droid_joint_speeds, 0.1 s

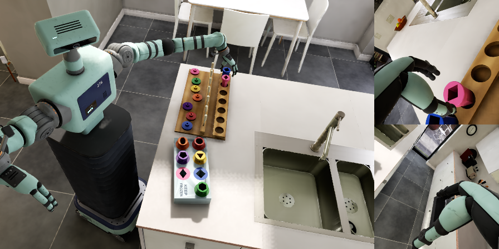R joints -18 106 70 92 148 -127 60, 314 -464 503, 0 0 -100, 100 0 0, 81, tips 13 -10 103, 18 89 104, 3 90 105. L joints 20 69 10 51 101 -81 -13, 435 683 123, 0 0 -100, -100 0 0, 60, tips 13 -3 104, 20 -76 105, 5 -75 105. Torso joints 356. Base. Camera 728 -578 1160, -24 59 -77, 89 46 8

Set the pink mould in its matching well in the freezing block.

[0.00, 0.00, 0.00, 0.00, 0.00, 0.00, 0.00, 0.00, 0.000, 0.000, 0.000, 0.000, 0.000, 0.000, 0.000, 0.000, 0.000, 0.01, 0.00, 0.00, -0.01, 0.00, 0.00, 0.00, 0.25, 0.000, 0.000, 0.000, 0.000, 0.000, 0.000, 0.000, 0.000, 0.000, 0.000, 0.000, 0.000, 0.00]
